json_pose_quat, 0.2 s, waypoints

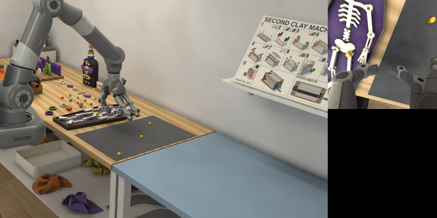R 528 79 67, 0 0 -100, 49 -87 0, 16, tips 0 -21 158, 30 124 157, 0 19 160, -30 124 157. Base. Camera -275 -1666 786, 50 80 -34, 86 -51 7
{"arm": {"position": [0.528, 0.079, 0.067], "rotation": [0.001, -0.968, -0.253, -0.001], "gripper": 0.016, "thumb": [0.000, -0.021, 0.158], "index": [0.030, 0.124, 0.157], "middle": [0.000, 0.019, 0.160], "ring": [-0.030, 0.124, 0.157]}, "base": [0.000, 0.000, 0.000]}

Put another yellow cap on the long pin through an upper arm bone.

{"arm": {"position": [0.549, 0.021, 0.067], "rotation": [0.000, -0.964, -0.266, 0.000], "index": [0.030, 0.124, 0.158], "ring": [-0.030, 0.123, 0.158]}}
